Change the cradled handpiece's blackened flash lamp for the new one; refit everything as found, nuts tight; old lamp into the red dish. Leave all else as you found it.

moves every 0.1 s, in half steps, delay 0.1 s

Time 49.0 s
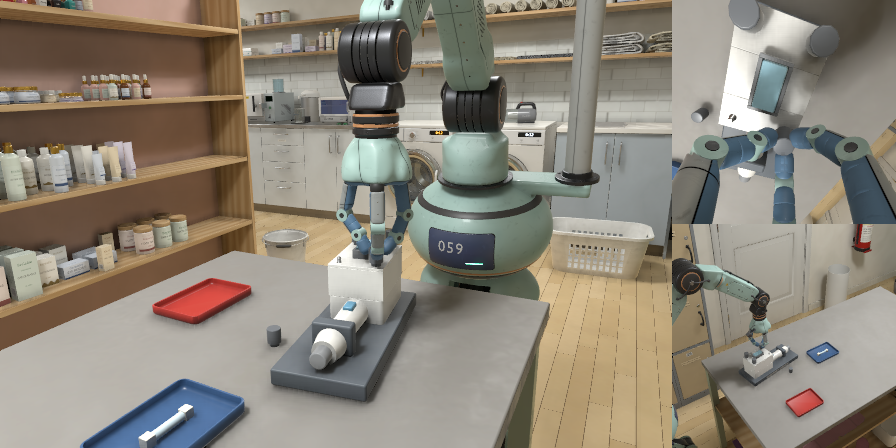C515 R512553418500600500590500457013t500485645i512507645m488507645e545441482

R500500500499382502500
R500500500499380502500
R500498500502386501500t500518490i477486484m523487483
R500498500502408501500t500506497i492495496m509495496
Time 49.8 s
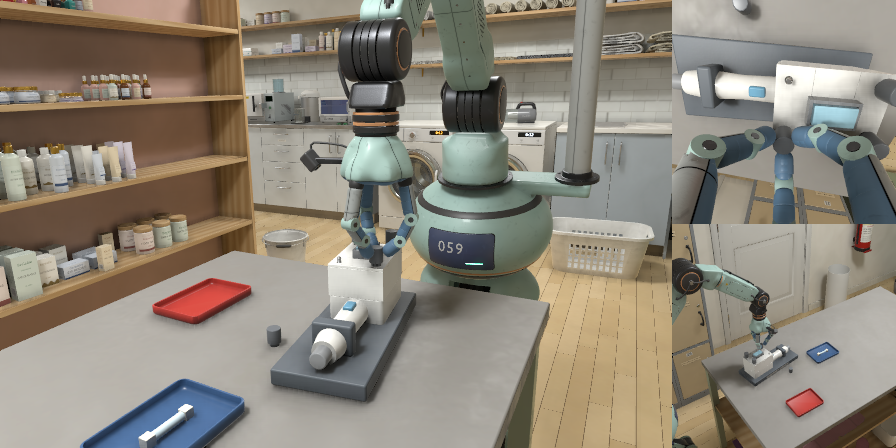C515 R512552418500600500574500567018t500482646i515509646m486509646e546441482

R500500500498606499500t500499500
R500500500500616500500i502501500m498501500
R500500500500618500500t500499500i503501500m497501500
R500500500500618500500t500498501m497501500
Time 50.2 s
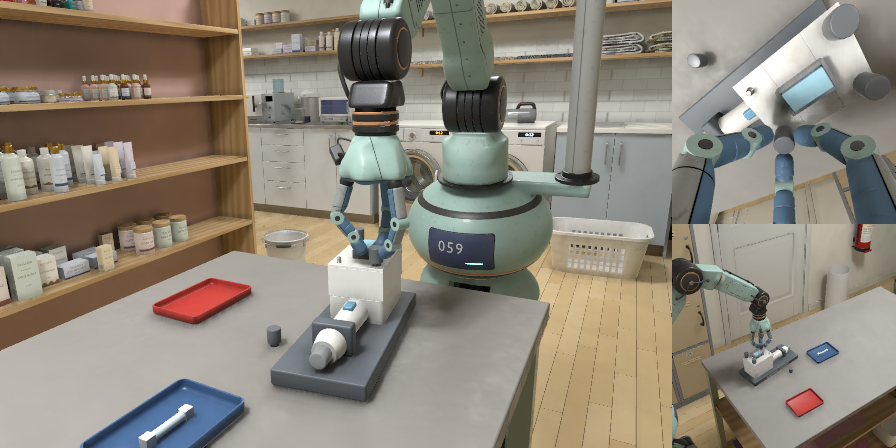C515 R512552418500600500600500495023t500481645i517510646m484510646e546441482

R500500500500620500500
R500500500498620499500t500498501i501501501
R500500500498618499500m499501500
R500500500498618499500
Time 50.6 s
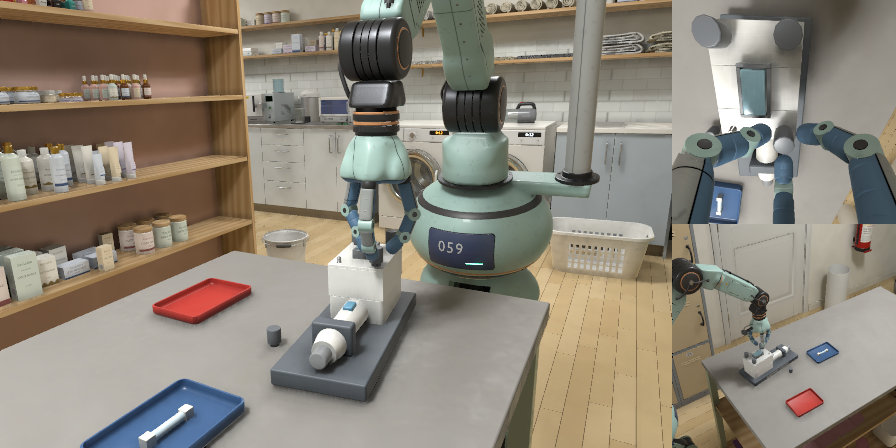C515 R512552418499600500558500419028t500478646i519511646m481511646e546441482

R500500500500618500500
R500500500501618498500
R500500500499620497500
R500500500498618499500
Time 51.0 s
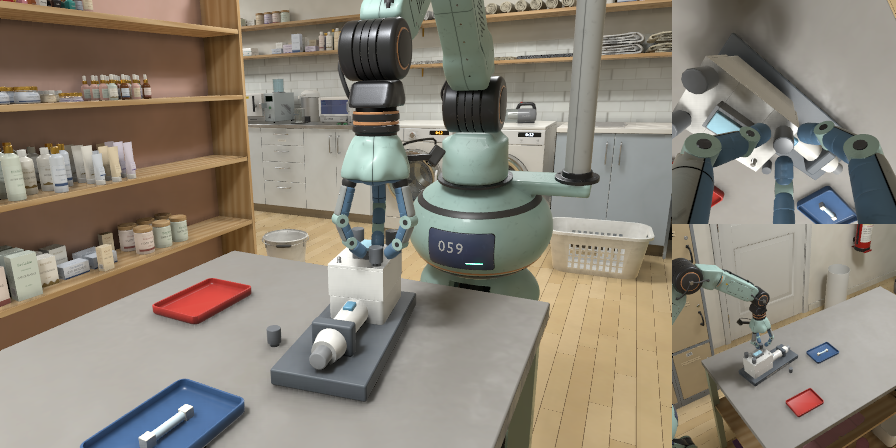C515 R512552418500600500473500404029t500478647i519512647m480511646e546441482

R500500500500618500500
R500500500500618500500
R500500500500618500500
R500500500498618499500
